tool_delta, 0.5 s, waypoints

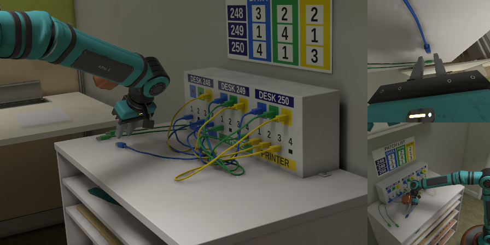R -194 388 1527, -42 77 49, -76 0 -65, 25. Camera 436, -1 24 97, 100 6 0

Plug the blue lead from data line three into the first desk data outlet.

R513499529500502500500
